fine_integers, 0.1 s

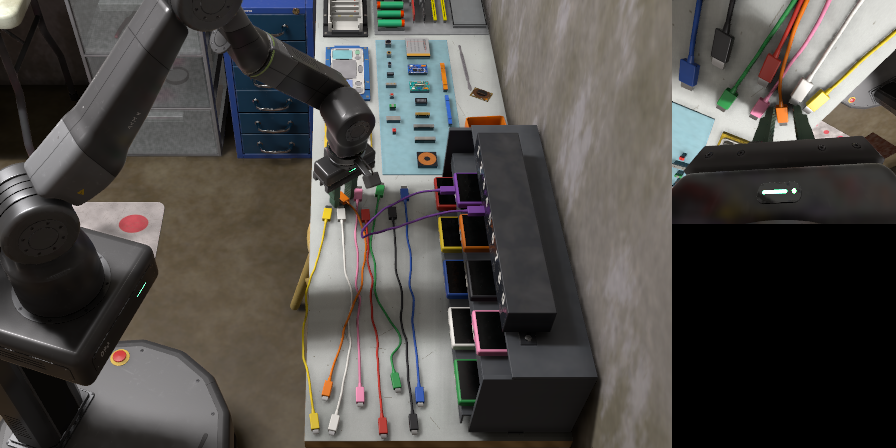R 436 387 14, -7 7 -100, -57 -82 -2, 25. Camera 757 -610 1158, -21 62 -76, 95 32 0
43552,38661,1427,-29545,9206,1373,2525

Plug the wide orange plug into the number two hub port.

43542,38666,1428,-29543,9191,1351,25
